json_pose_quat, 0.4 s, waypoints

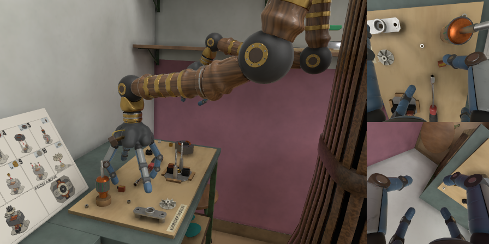R 524 -426 245, 39 -16 -91, 24 97 -7, 104, tips 0 -62 179, 62 0 179, 0 62 179, -62 0 179. L 555 120 66, -6 8 -100, 74 67 1, 100, tips 0 60 179, 146 0 157, 0 -60 179, -146 0 157. Base. Camera 199 815 471, 26 -93 -27, -96 -29 4
{"right": {"position": [0.524, -0.426, 0.245], "rotation": [0.207, 0.111, 0.970, -0.059], "gripper": 0.104, "thumb": [0.000, -0.062, 0.179], "index": [0.062, 0.000, 0.179], "middle": [0.000, 0.062, 0.179], "ring": [-0.062, 0.000, 0.179]}, "left": {"position": [0.555, 0.120, 0.066], "rotation": [0.042, -0.406, -0.913, -0.023], "gripper": 0.100, "thumb": [0.000, 0.060, 0.179], "index": [0.146, 0.000, 0.157], "middle": [0.000, -0.060, 0.179], "ring": [-0.146, 0.000, 0.157]}, "base": [0.000, 0.000, 0.000]}

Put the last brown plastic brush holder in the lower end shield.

{"right": {"thumb": [0.000, -0.061, 0.179]}, "left": {"position": [0.559, 0.121, 0.070], "rotation": [0.034, -0.317, -0.947, -0.024], "gripper": 0.077, "thumb": [0.000, 0.047, 0.179], "index": [0.145, 0.000, 0.158], "middle": [0.000, -0.046, 0.179], "ring": [-0.145, 0.000, 0.158]}}
